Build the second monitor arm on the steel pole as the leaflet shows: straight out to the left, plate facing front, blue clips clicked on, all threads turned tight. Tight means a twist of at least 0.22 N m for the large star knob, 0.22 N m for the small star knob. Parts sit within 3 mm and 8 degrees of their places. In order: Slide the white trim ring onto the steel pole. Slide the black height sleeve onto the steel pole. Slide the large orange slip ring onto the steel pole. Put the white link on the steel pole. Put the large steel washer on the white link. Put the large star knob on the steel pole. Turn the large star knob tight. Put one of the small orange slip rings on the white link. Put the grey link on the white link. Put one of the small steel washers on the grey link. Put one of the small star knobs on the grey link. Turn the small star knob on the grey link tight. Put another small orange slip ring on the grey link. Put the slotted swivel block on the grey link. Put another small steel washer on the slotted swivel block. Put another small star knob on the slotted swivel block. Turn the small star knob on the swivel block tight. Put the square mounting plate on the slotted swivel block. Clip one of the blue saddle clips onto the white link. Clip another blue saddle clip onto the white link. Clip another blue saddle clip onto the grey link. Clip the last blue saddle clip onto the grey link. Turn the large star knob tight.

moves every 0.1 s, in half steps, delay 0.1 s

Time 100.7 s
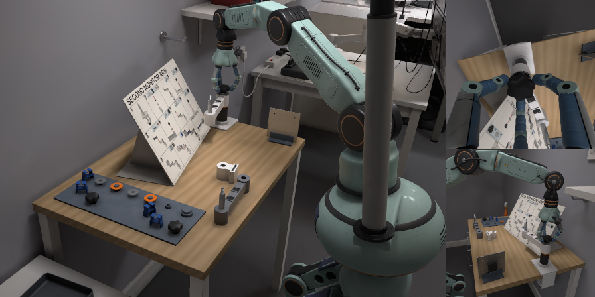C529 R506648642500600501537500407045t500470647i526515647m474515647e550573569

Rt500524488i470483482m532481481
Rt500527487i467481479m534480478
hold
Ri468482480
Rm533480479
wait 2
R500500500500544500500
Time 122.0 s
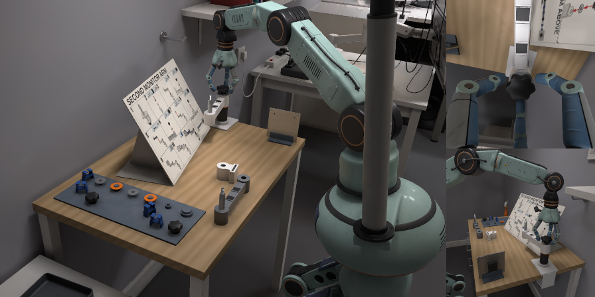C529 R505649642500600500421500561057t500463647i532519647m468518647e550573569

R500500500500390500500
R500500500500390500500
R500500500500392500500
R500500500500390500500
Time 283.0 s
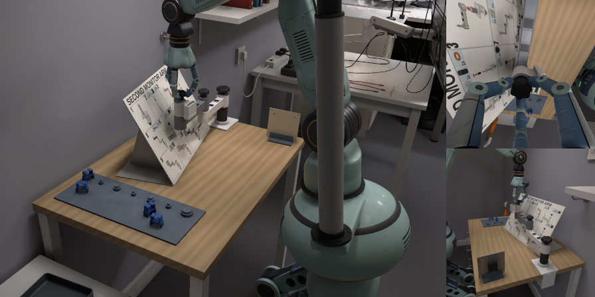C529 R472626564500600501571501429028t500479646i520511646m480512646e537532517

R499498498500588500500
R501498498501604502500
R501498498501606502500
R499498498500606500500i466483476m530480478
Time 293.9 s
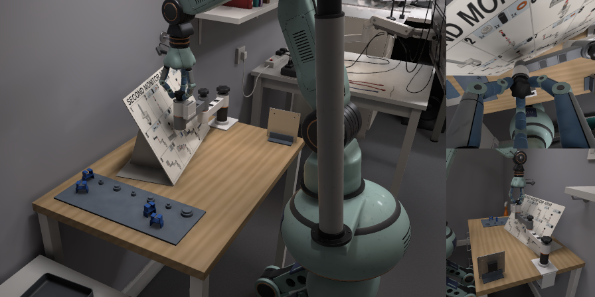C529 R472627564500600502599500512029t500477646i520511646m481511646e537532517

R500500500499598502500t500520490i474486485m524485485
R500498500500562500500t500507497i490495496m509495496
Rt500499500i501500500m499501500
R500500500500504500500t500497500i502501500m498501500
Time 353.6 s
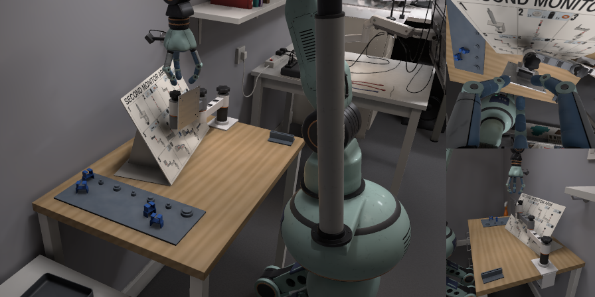C529 R472611558504600500559498581041t500471647i525514646m475514647e541530513

R439482480499422504500
R442490478499424504500
R439498480499426504500
R439504480501426502500
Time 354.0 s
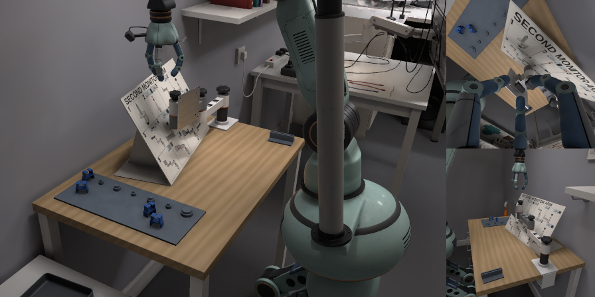C529 R459607554502600501504499600042t500471647i525514646m475514647e535533515

R439508482501424502500
R439512482501424502500
R441516482501426502500
R441516482501424502500
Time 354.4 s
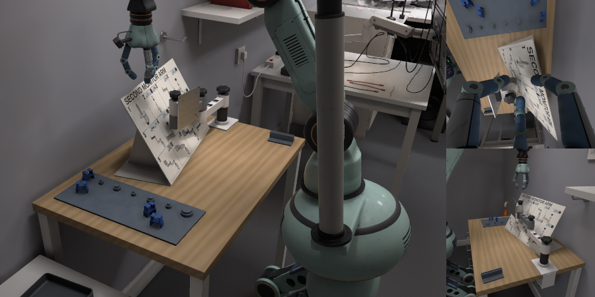C529 R444609549499600503443497582042t500471647i525514646m475514647e523539516

R441516482504424501500
R441518482504426501500
R439520482504424501500
R441524482504424501500
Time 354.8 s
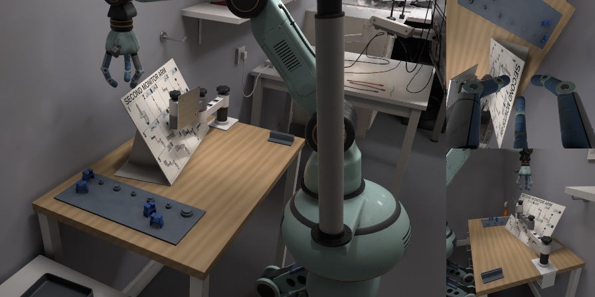C529 R432612545498600504411496544042t500471647i525514646m475514647e516545516

R443526481504424501500
R445528481504424501500
R447530480506424502500
R450536479506424500500
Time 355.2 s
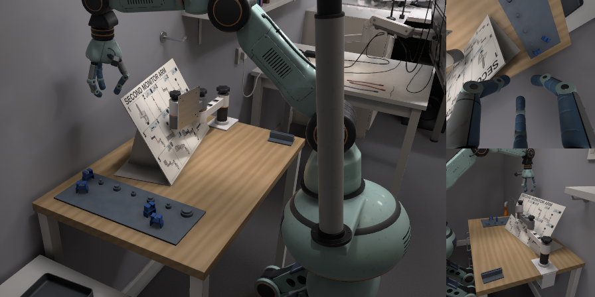C529 R420617541495600505401496488042t500471647i525514646m475514647e506553516

R454542478506424500500
R460548480506424500500
R468550482507424498500
R474554484509426498500
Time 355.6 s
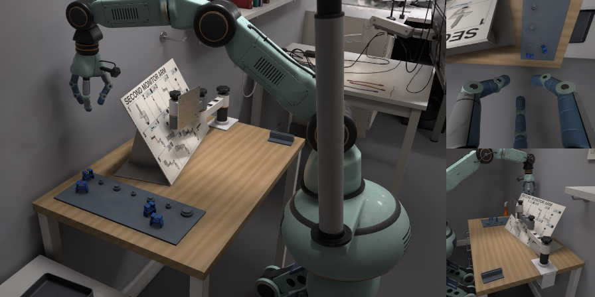C529 R409626537493600506424499435042t500471647i525514646m475514647e498562515

R479560485508424500500
R485562487507426498500
R488562490509424498500
R490564493509424498500
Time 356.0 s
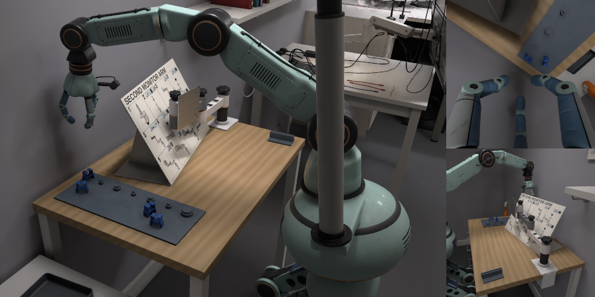C529 R404639534491599507471504404042t500471647i525514646m475514647e495567513

R493562494509426497500
R495564494511426497500
R497566497511426497500
R499564498511424497500
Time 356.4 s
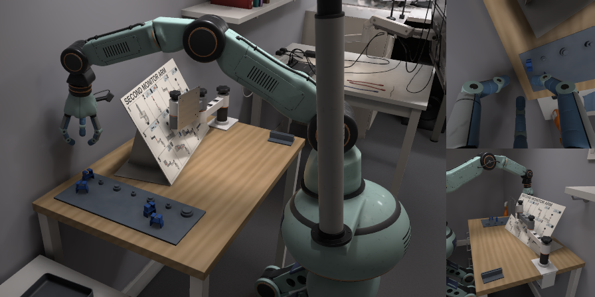C529 R403653532489599509528512405042t500471647i525514646m475514647e492570513

R499562498509428497500
R501556498509440497500
R500548500507454498500
R500534500504474499500
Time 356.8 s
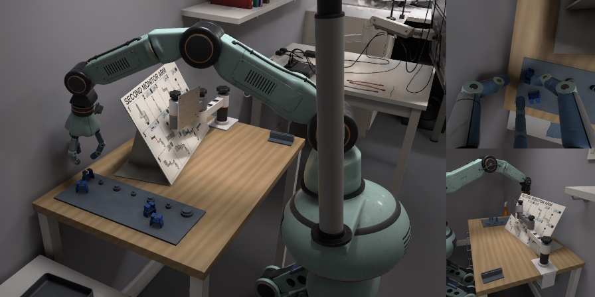C529 R402667532487599510572516433042t500471647i525514646m475514647e490574513

R500520500
R500510500
hold
hold
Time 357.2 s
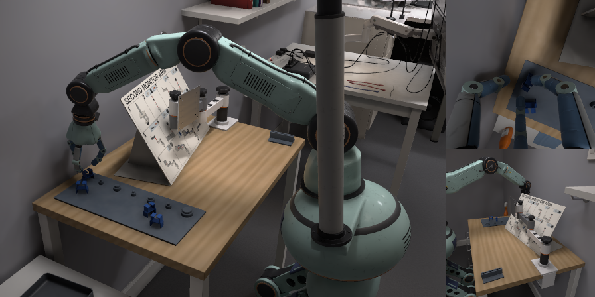C529 R402672532486598511580517442042t500471647i525514646m475514647e489576513

hold
hold
R501510498499498502500
R501518498499496502500
R500520500500496500500
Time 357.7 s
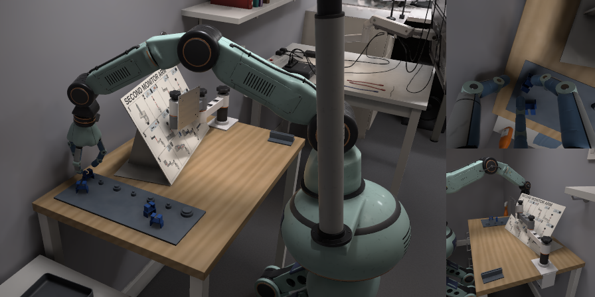C529 R402674532485598510580518443042t500471647i525514646m475514647e489576513

R500520500
R500516500
R500510500
R500506500
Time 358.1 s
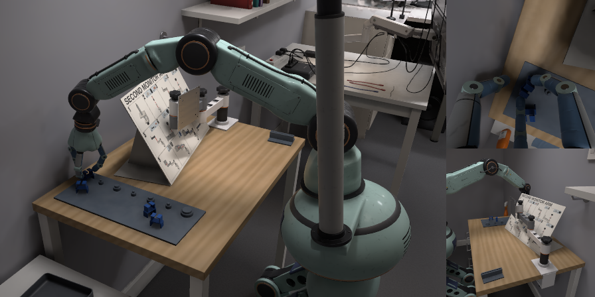C529 R402678532485598510581518444042t500471647i525514646m475514647e488578513

hold
hold
Rt500505500i496498500m505497500
hold
Rt500505500i496498500m505497500
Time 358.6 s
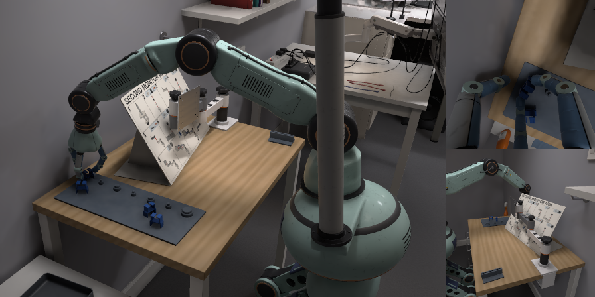C529 R402678532485598510581518444040t500472647i524514646m475514647e488578513

Rt500501500i499500500m501499500
Rt500504499i495497498m505497498
Rt500507497i491495496m509495496
Rt500507497i490494496m510495495
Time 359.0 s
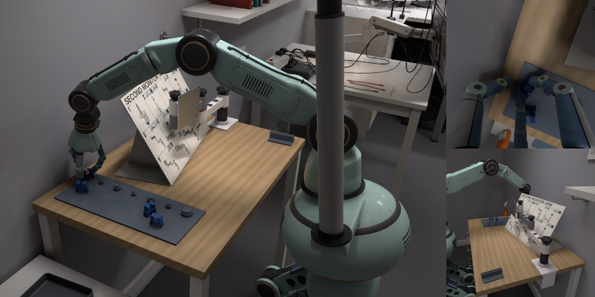C529 R402678532485598510581518444031t500477646i521512646m479511647e488578513

Rm509496496
Ri491497497
hold
hold
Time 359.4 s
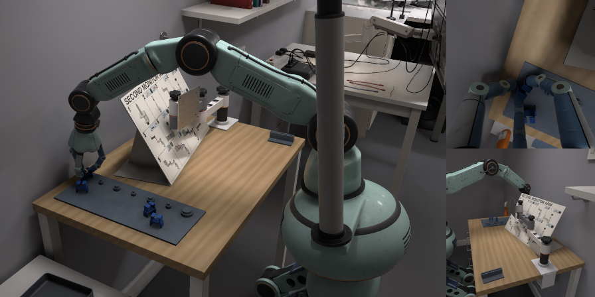C529 R402678532485598510581518444024t500483643i520508646m480507646e488578513

hold
R502478501500502500500t500503499i487496494m514496494
R501454502500506500500t500504498i486495493m515495493
R505430512499512502500
R510414524498518501500i486497494m514497494
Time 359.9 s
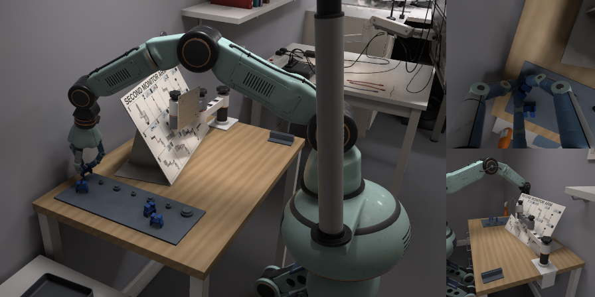C529 R402673532485598510579518442021t500486643i520506645m480506645e490576513

R516406536498524501500t500500501i487498495m514498495
R522410546498524501500
R526412554498524501500t500499501m513499495
R526414558498524501500t500492504i499504502m500504501
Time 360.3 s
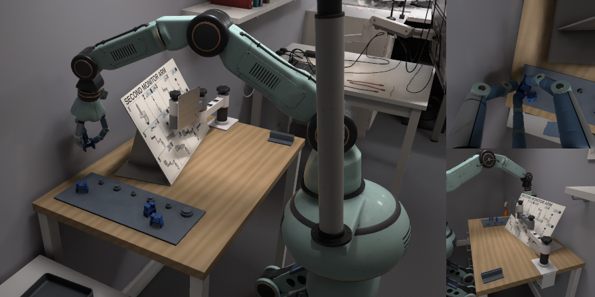C529 R407651541485598511567518428020t500487643i520506645m480505645e498563516

R530420559500524500500m500505502
R534420562500524500500i499505502m500505502
R535424565499524502500i498504501m502505501
R538426568499524502500i497503500m503504500
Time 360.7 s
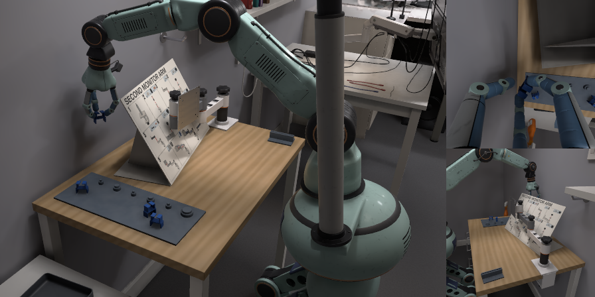C529 R414633554486598513552518417029t500479646i520511647m479511647e504557521

R543430567499524502500
R545434566498524501500i497501499m503500499
R553438568498524501500i497500499
R560444566499524502500m504498498
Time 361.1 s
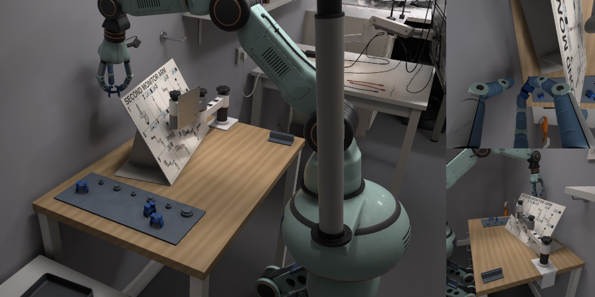C529 R423618569487598514536518408030t500479646i520513648m480514648e511552525

R568454564501524502500i496499498
R576468560500524500500i496498498m504498498
R585484559500524500500
R589498558499524502500i495498498m505498498
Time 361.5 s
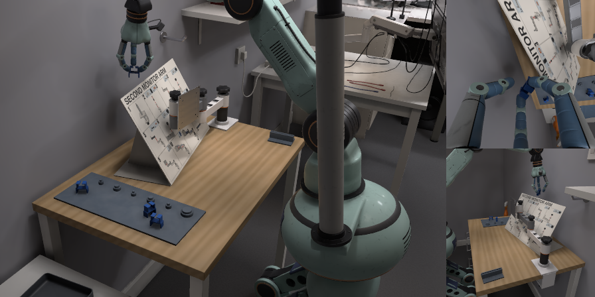C529 R437610581487598516520518404029t500479646i520513647m480512647e519546527

R589508558501524502500
R585516557501524502500
R583522556500524500500i495498498
R583526558500524500500m506498498
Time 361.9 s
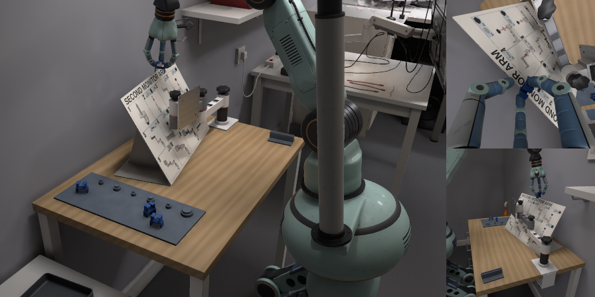C529 R456611594488598518502518402028t500479646i520512647m480511647e529540528

R585530557501524502500i494498498
R586532555501526502500
R585536552502526501500
R581544549502524501500m507499498
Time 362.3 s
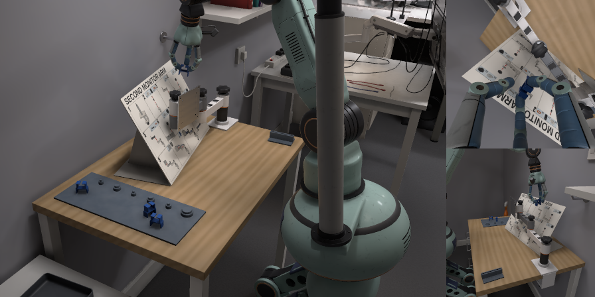C529 R475618607490598520483518403028t500479646i520511647m480510647e536537530

R575556543501524502500i493499498
R566568538501524502500
R550578529502522501500
R534582519502522501500
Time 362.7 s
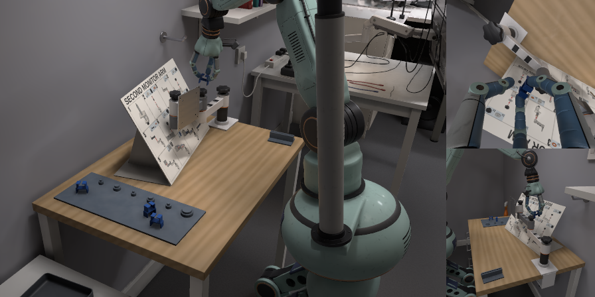C529 R491630616492597522466518408028t500479646i520510647m480510647e539538534

R518570510502516501500i492499498m508500498
R508552502502510501500
R502534501i492500498
R500520500500502500500
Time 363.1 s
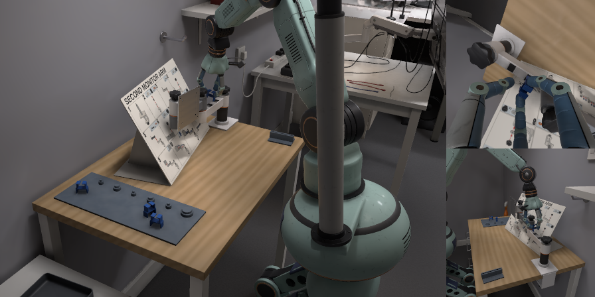C529 R496645619494597524454518413028t500479646i519510647m480511647e537541539

R500510500m509499497
hold
hold
Rm509498497
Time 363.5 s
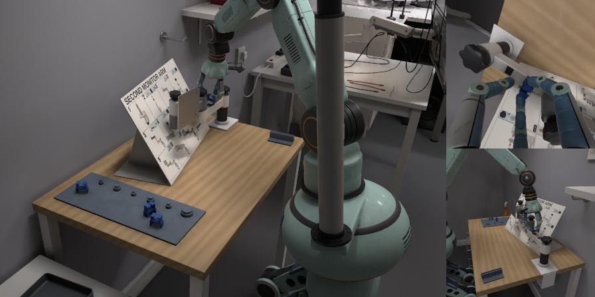C529 R496648619494597524454518413028t500479646i519511647m480511647e536542540

hold
hold
Ri491499497m509498497
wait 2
Rm510498496
hold
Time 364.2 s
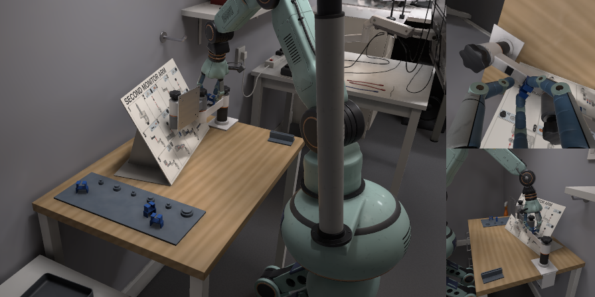C529 R496648619494597524454518413027t500479646i519511647m481511647e536542540

hold
hold
R501504498500502500500i491499496
R501508496500504500500i490499496
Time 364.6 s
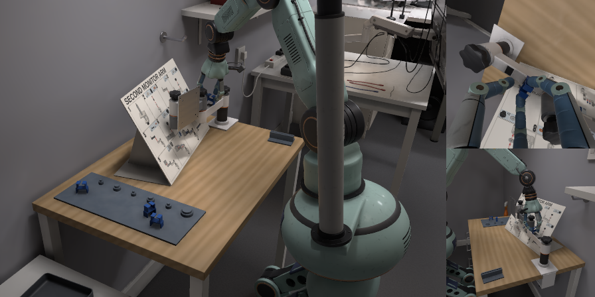C529 R496648619494597524454518413027t500479646i519511647m481511647e536542540

R501510498
R498508499
R498504501
R495502503499500498500
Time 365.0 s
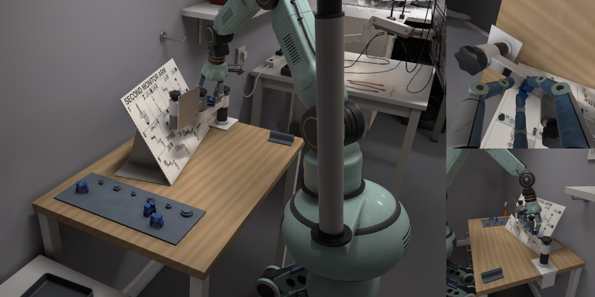C529 R496650619495597524452518414027t500479646i519511647m481511647e536543541

R493502504496500493500
R493502502495500490500
R495502503495500488500
R495502503493500488500i489499496
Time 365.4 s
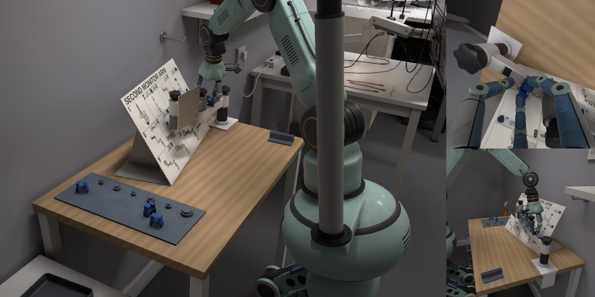C529 R495650619500598521453518414027t500479646i519511647m481510647e534545542

R497502503493500488500m510499496
R497502503495500490500
R498504499
R501504498499500498500
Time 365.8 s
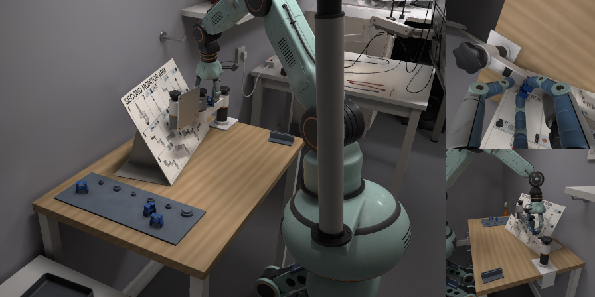C529 R494650620508598517455519413027t500479646i519511647m481511646e531548545

hold
R500502500
Ri489498496m511499497
hold
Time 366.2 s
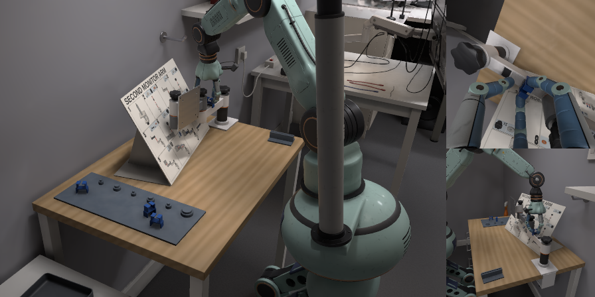C529 R494651620509598516455519413027t500479646i519511647m481511646e531549545

hold
R502504501
R502508501499502502500
R502514501m512499496
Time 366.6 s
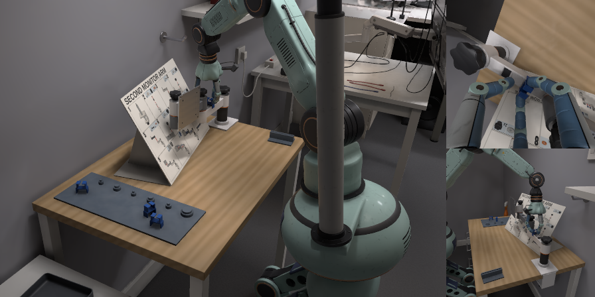C529 R495651620508598516455518413027t500479646i519511647m481511647e531549546

R500516500i488498496
R500516500
R502522501
R501522502
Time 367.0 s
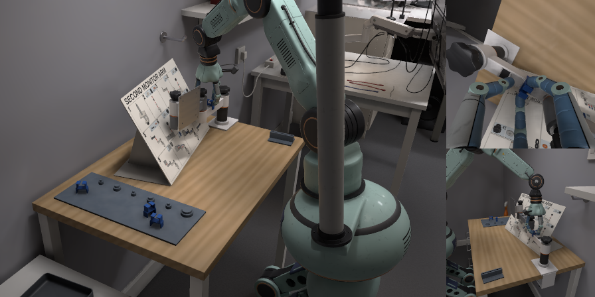C529 R494653620507598516454518413027t500479646i519510646m481510646e530549546

hold
Ri488500497m512501497
hold
Ri488501498
R501516502m513501497
R501510502
R501500502m513502497
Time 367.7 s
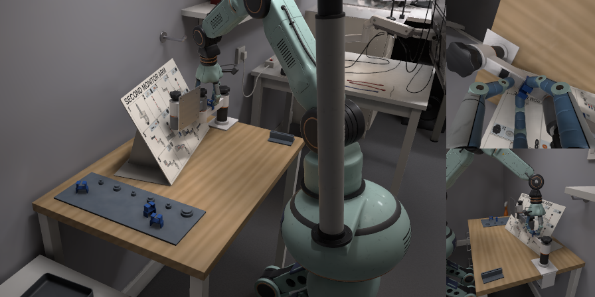C529 R494653620507598516454517413026t500479646i519510646m481510646e530550546

R501494502m513501497
R500490500
R500490500
hold
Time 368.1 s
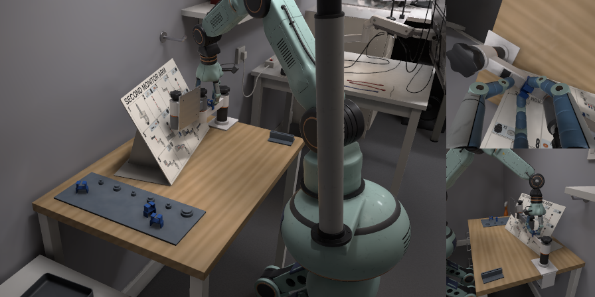C529 R495652620508598516454518413028t500479646i519512648m481513648e531549546

hold
Ri488497494m514497494
hold
Ri488496494m514496494
hold
Ri487496494m513495493
Ri487496494
Ri487495493m513495493
hold
R501500498m513495493
